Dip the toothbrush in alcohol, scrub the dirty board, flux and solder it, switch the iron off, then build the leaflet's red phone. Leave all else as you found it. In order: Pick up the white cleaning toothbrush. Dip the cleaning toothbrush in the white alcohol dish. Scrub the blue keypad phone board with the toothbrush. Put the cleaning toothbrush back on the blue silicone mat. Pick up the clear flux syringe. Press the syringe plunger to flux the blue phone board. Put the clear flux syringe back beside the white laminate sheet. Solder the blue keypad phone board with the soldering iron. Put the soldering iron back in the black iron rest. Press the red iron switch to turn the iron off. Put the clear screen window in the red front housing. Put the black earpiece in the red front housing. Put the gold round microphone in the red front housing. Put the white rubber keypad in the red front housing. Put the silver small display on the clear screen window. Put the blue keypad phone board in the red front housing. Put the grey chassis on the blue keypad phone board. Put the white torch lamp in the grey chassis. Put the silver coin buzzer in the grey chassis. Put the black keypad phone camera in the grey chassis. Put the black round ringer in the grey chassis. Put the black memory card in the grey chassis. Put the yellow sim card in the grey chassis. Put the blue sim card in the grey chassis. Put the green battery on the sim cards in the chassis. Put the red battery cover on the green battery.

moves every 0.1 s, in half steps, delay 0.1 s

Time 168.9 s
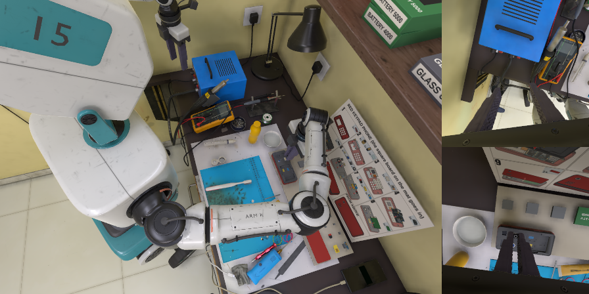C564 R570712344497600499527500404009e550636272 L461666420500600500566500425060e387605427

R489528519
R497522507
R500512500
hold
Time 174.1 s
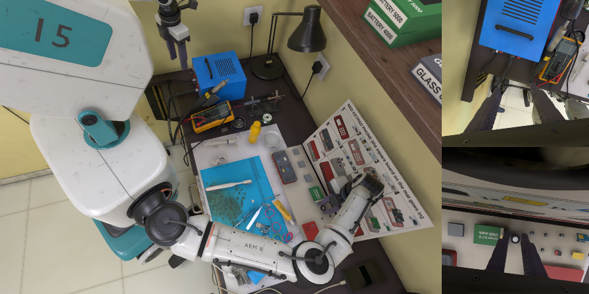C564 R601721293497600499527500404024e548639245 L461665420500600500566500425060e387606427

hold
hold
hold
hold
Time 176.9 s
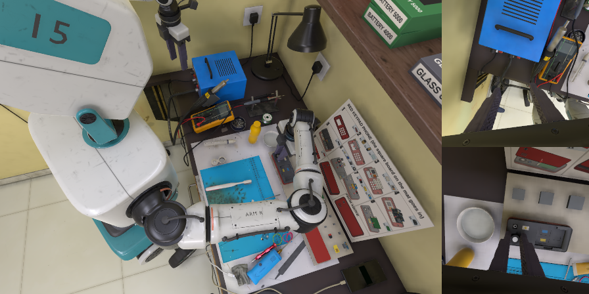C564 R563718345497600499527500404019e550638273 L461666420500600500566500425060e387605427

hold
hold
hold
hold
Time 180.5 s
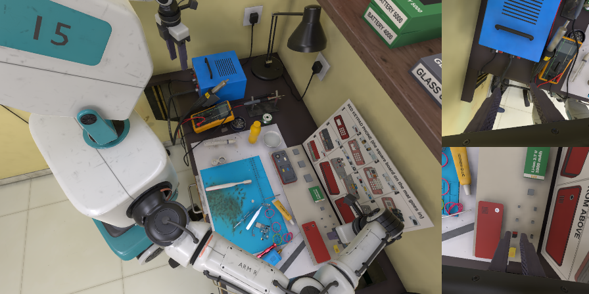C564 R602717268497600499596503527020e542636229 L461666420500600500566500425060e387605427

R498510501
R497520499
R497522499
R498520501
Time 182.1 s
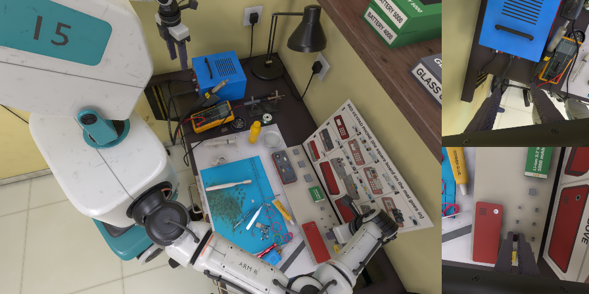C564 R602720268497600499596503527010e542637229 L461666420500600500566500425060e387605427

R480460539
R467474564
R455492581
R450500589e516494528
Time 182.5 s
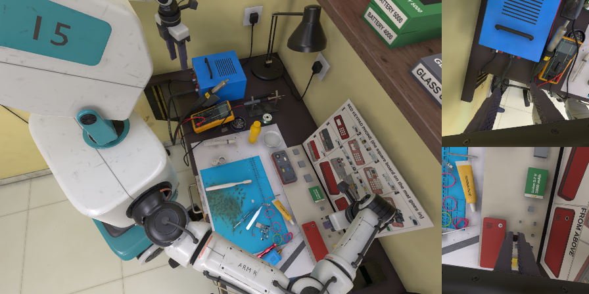C564 R597713278498600499596502526010e542636229 L461665420500600500566500425060e387605427

R450500589501502502500
R452500591
R450502589
R450500589500502500500
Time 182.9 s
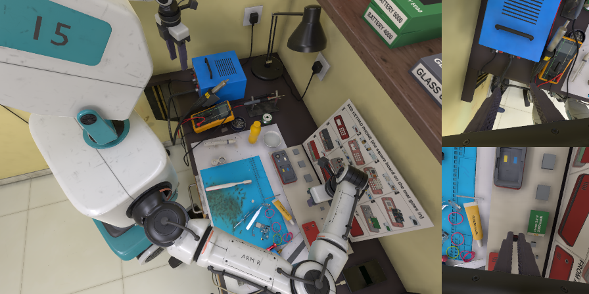C564 R586713298497600499597503526010e545635236 L461666420500600500566500425060e387605427

R452500588
R452500588e516498558
R454502584e514494558
R466514562e509504547
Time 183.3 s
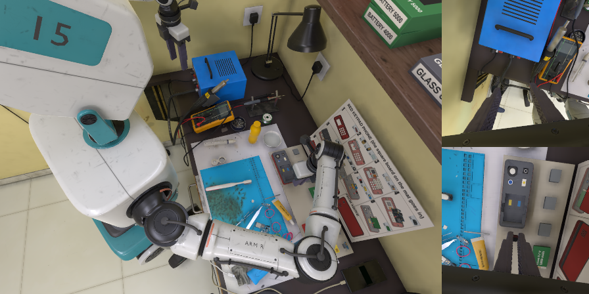C564 R575713317497600499597503525010e549636247 L461666420500600500566500425060e387605427

R479528537501502502500
R491530515
R498522504
R500512500
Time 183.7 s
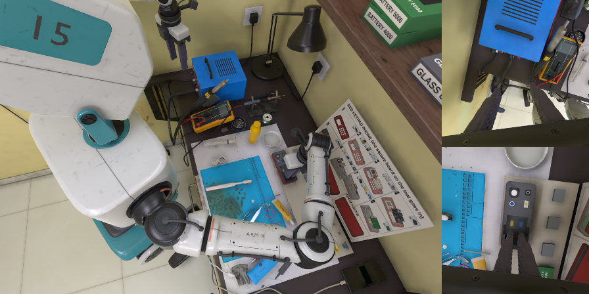C564 R571719324497600499597503524010e550637255 L461666420500600500566500425060e387605427

hold
hold
hold
R500498500500500500515
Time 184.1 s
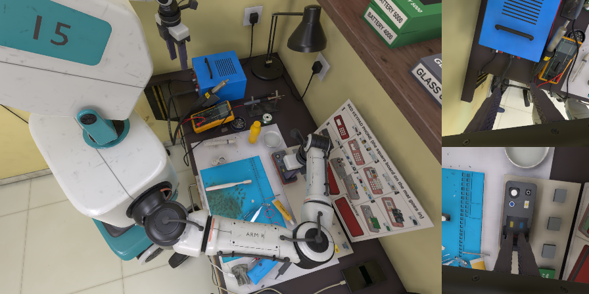C564 R571720324497600499597503524010e550638255 L461666420500600500566500425060e387605427

R500498500500500500505
hold
hold
hold
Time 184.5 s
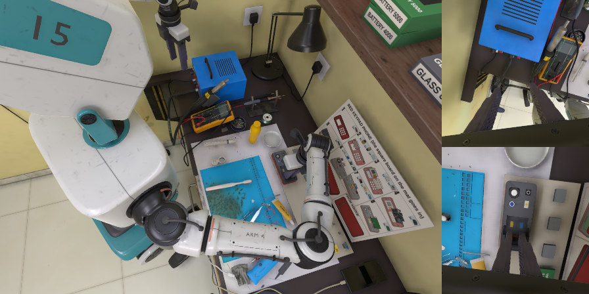C564 R571719324497600499597503524015e550638255 L461666420500600500566500425060e387605427

hold
hold
hold
hold
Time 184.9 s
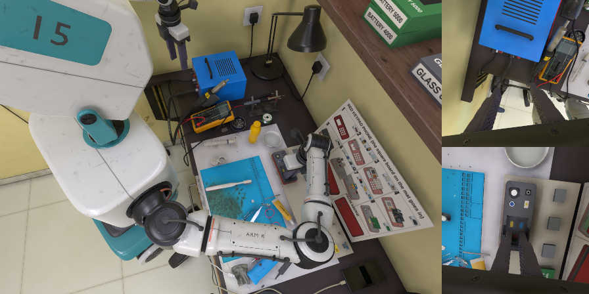C564 R571719324497600499597503524015e550638255 L461666420500600500566500425060e387605427

hold
R500488500
R503474493500496500519
R515470469500478500500
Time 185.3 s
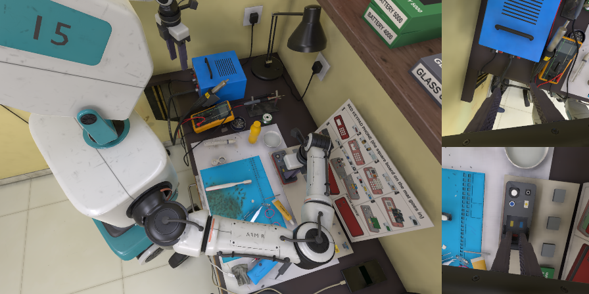C564 R571718324497600499597503524015e550638255 L461666420500600500566500425060e387605427

R530476443502460499500
R540486422502448499500
R545496411502440499500
R546502409500438500500
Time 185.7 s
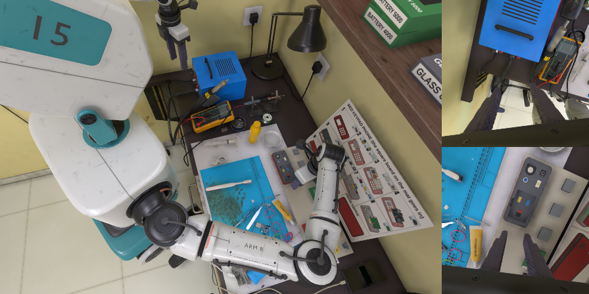C564 R578713311498600500585502553034e548636245 L461665420500600500566500425060e387605427

R546502409500438500500e482490447
R546500409502438499500
R546498409503438501500
R546500409501436502500
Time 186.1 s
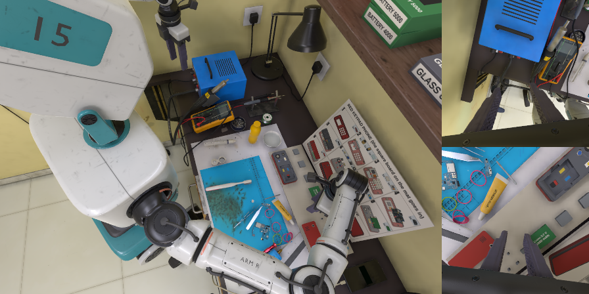C564 R588713291498600500551501586034e544635233 L461666420500600500566500425060e387605427

R546500409500436500500
R544500410500438500500
R544500410500438500500
R543502412500440500500
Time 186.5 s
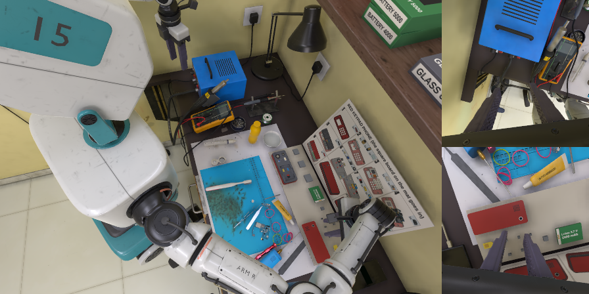C564 R598713271497600500507500600034e541635227 L461665420500600500566500425060e387605427

R537506421500446500500
R524514449500464500500
R512522478500484500500
R504516495499494498500
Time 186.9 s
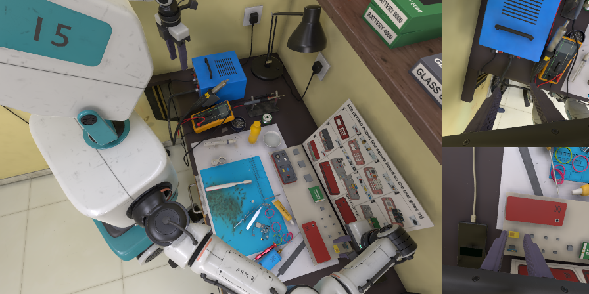C564 R605715257496600500474500597034e540636225 L461665420500600500566500425060e387605427

hold
hold
hold
hold
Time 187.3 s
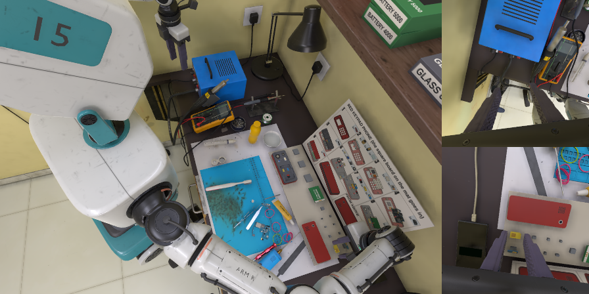C564 R605717257497600499473500596034e540637225 L461665420500600500566500425060e387605427

R500510500
R497520499
R497524499
R498520501
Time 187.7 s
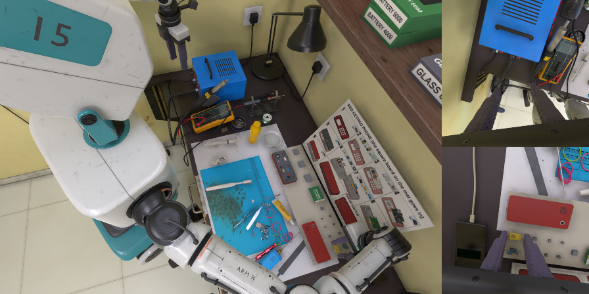C564 R604720257497600499473500596034e540637225 L461666420500600500566500425060e387605427

R500512500
R500504500
hold
R500500500500500500487
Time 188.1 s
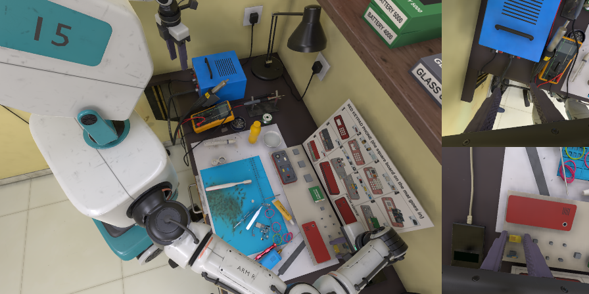C564 R604722257497600499473500596034e540638226 L461666420500600500566500425060e387605427

hold
hold
hold
hold
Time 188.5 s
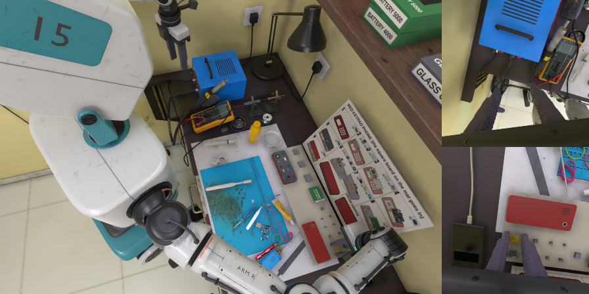C564 R604722257497600499473500596024e540638226 L461666420500600500566500425060e387605427

hold
R500484500
R499470503500504500500e501486497
R494462516500520500500
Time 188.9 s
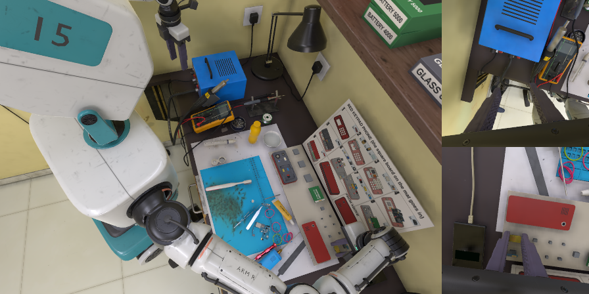C564 R604720257497600499473500596024e540638225 L461665420500600500566500425060e387605427

R486462530500538500500
R477476546497556499500
R472490556497568499500
R470500560497574499500
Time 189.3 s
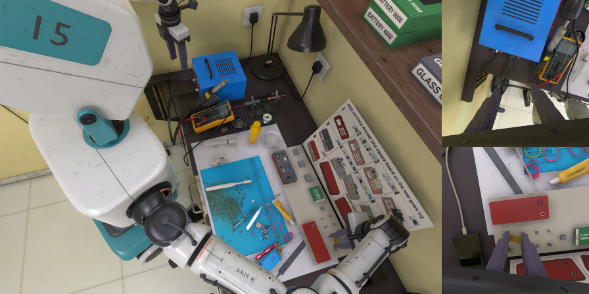C564 R601713264498600499506501600024e540635225 L461666420500600500566500425060e387605427

R468500561497576499500
R468500561497576502500
R470500560497576502500e515494524
R468500561497576502500
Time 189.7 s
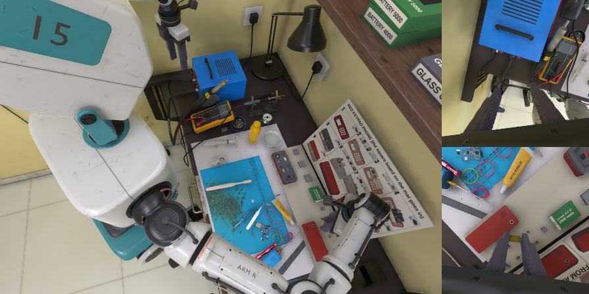C564 R594713278497600498559504581024e541636228 L461666420500600500566500425060e387605427

R468498561498576501500
R467498559497576502500
R468500561498576504500
R469500563498576504500
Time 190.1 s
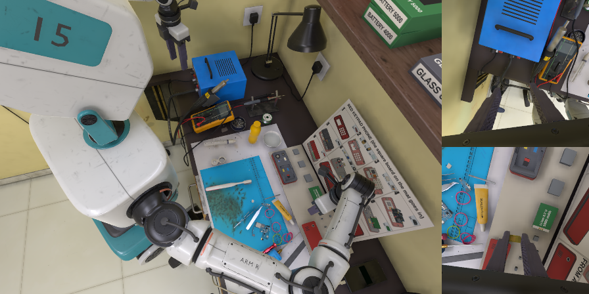C564 R587713291494600498593506536024e544635233 L461665420500600500566500425060e387605427

R468500561499576503500
R468500561499574503500e510496527
R468498561500574504500e511492528
R469498563500576504500
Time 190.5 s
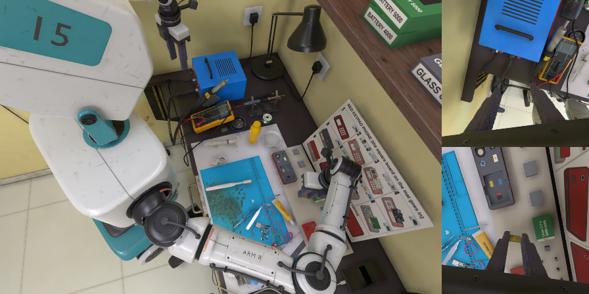C564 R580713304492600501598508481024e547635239 L461665420500600500566500425060e387605427

R469500563500576504500
R469498563500576504500
R471498562500576504500
R472500563502576503500
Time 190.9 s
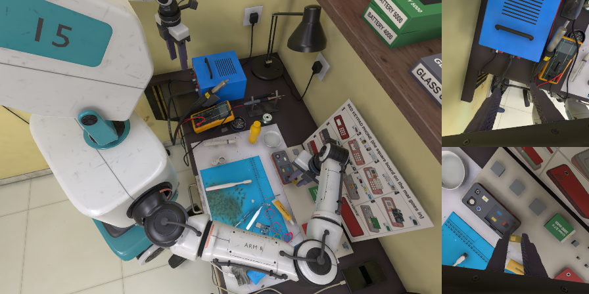C564 R573713318491599506571511431024e548635246 L461665420500600500566500425060e387605427

R473502561502572503500
R477514546501556502500
R483526530503536501500
R491528513503518501500e500504504
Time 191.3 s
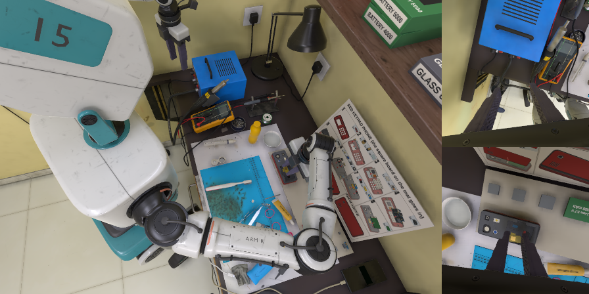C564 R568715329493599510532512406024e549637251 L461666420500600500566500425060e387605427

R498522504
R500512500
hold
hold
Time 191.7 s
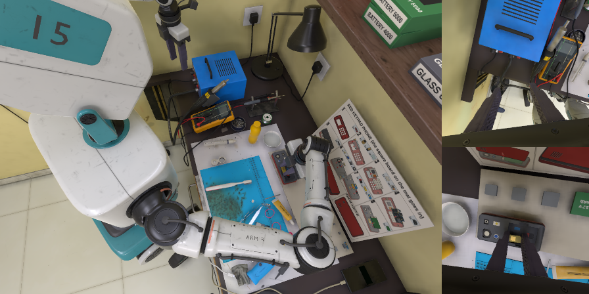C564 R567719330493599512527513405024e550638252 L461666420500600500566500425060e387605427

hold
hold
R500500500500502500500
R503500501
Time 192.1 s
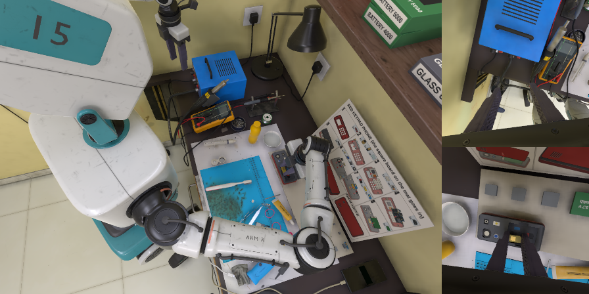C564 R567718330493599512527513405024e550638252 L461666420500600500566500425060e387605427

hold
hold
hold
R497500499499500498500
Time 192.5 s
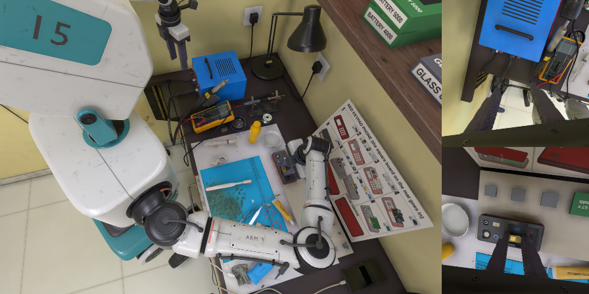C564 R567719330493599512527513405024e550638252 L461666420500600500566500425060e387605427

hold
R500500500
hold
hold
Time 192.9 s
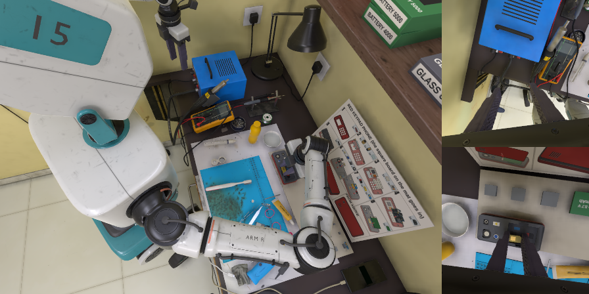C564 R567719330494599511527513404024e550637252 L461665420500600500566500425060e387605427

hold
R500502500500500500514
R500502500500500500505
R500500500
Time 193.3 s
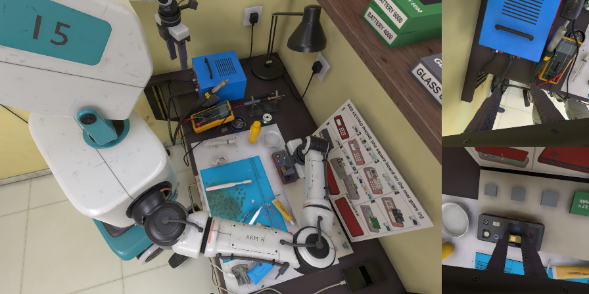C564 R567719330494599511527513404024e550638252 L461666420500600500566500425060e387605427

hold
hold
hold
hold
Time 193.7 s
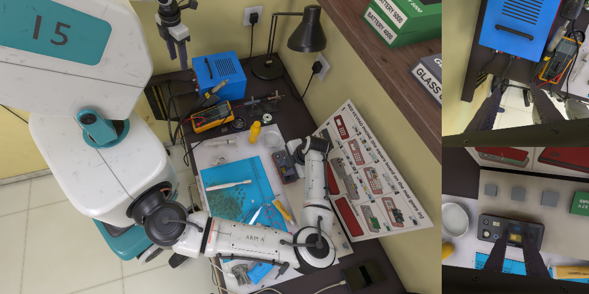C564 R567719330494599511527513404029e550638252 L461666420500600500566500425060e387605427

hold
hold
hold
R502488499
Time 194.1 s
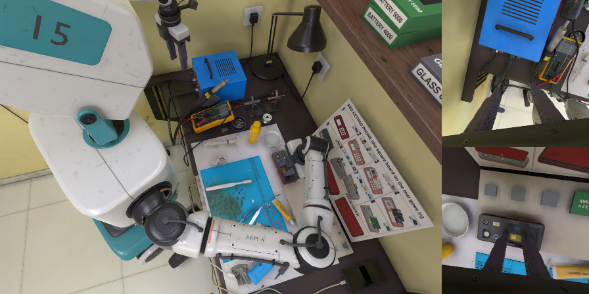C564 R567719330494599511527513404029e550638252 L461666420500600500566500425060e387605427

R506476494500500500504
R521474470
R540482443497500499500
R552490426496500500500
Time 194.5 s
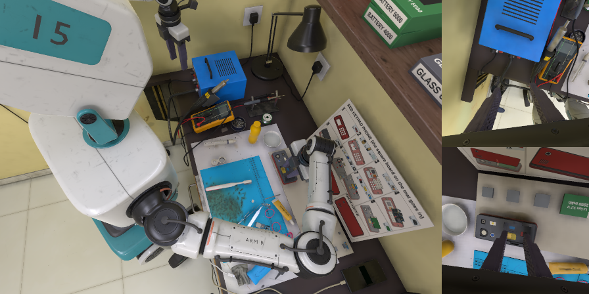C564 R570714326494599511527512404033e549636250 L461666420500600500566500425060e387605427

R557496418494500499500
R558500417494500499500
R558502417494500499500e491490468
R558502417
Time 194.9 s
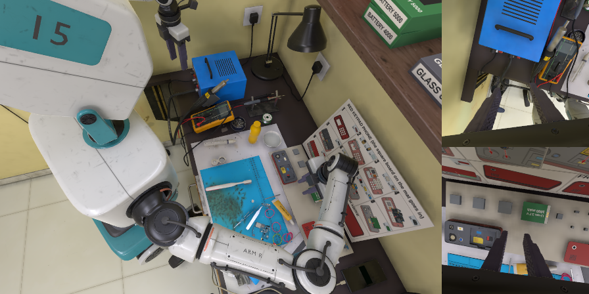C564 R583713308494600508527509404033e547636241 L461666420500600500566500425060e387605427

R558498417496500498500
R559500414494500499500
R560502416494500499500
R558500417493500497500
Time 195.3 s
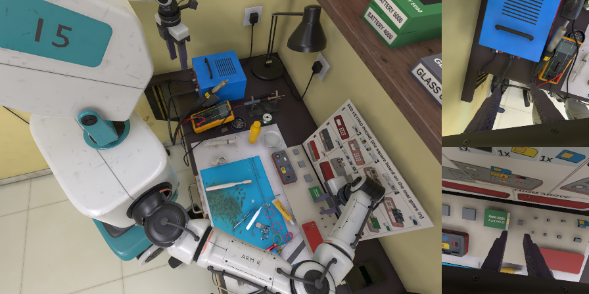C564 R596714290495600505527506404033e545635236 L461665420500600500566500425060e387606427

R558500417493500497500
R558500417
R558502420496500498500e507498515
R554508425493500497500
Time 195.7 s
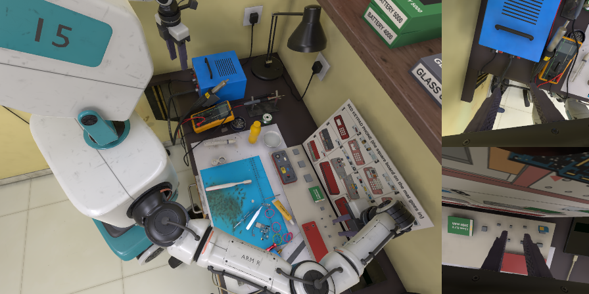C564 R609714272496600502527503404033e545636236 L461665420500600500566500425060e387606427

R546516435
R529524460
R514526484
R503518498
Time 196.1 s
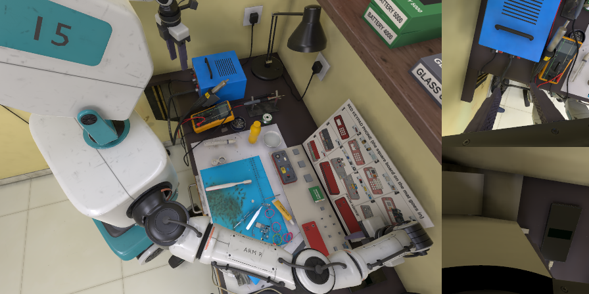C564 R617717260496600500527501404033e547638241 L461666420500600500566500425060e387605427

hold
hold
hold
R500504500
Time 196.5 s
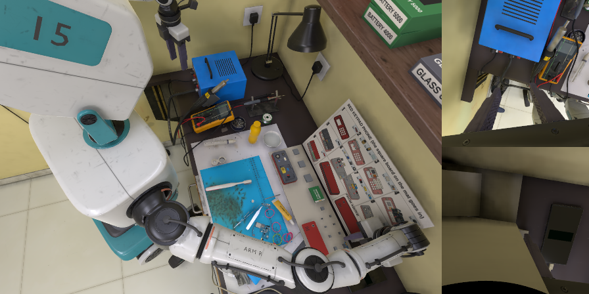C564 R617719260497600499527500404033e547639242 L461666420500600500566500425060e387605427

R500508500
R500512500
R500514500
R500514500
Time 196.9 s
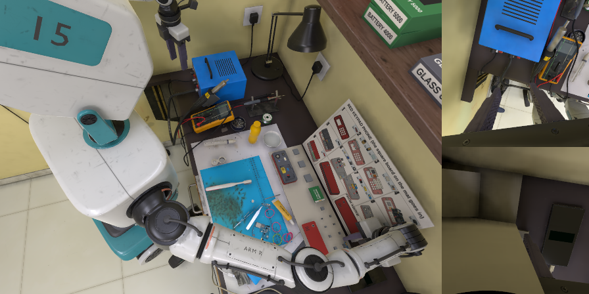C564 R617721260497600499527500404033e547639242 L461666420500600500566500425060e387605427

R500510500
R500506500
hold
hold
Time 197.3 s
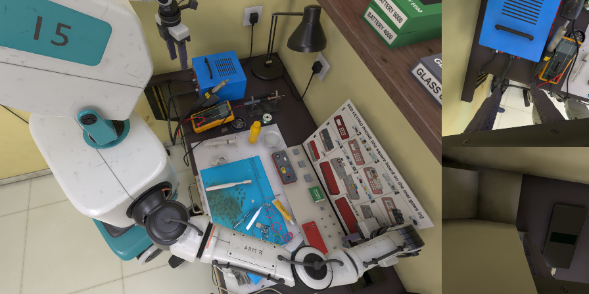C564 R617723260497600499527500404033e547641242 L461665420500600500566500425060e387605427

R500500500499500498488
hold
hold
hold
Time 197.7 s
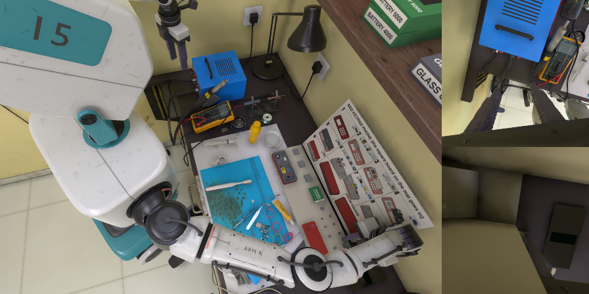C564 R617723260498600499527500404033e547640242 L461665420500600500566500425060e387605427

hold
hold
hold
hold
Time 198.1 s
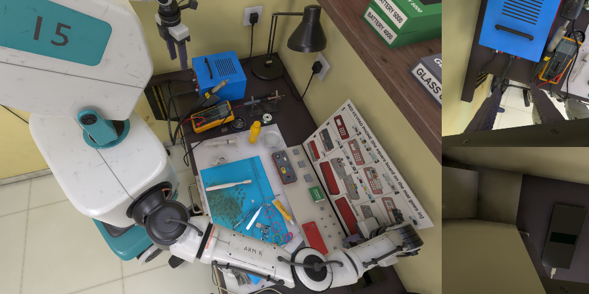C564 R617723260498600499527500404024e547640242 L461666420500600500566500425060e387605427

R500490500
R500480500501500497500
R502484499503500486500
R499496498507500474500
